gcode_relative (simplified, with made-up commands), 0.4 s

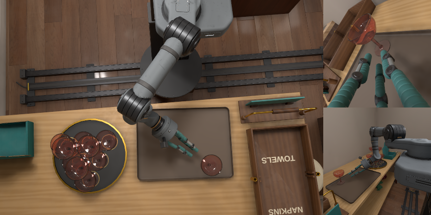R 597 15 929, 57 68 -46, 77 -64 1, 26. Base. Camera 617 -128 2253, -17 2 -99, 8 100 1

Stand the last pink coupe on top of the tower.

G91 G1 X29.3 Y32.7 Z-22.0 A5.2 B-3.5 C-0.1 S25.8
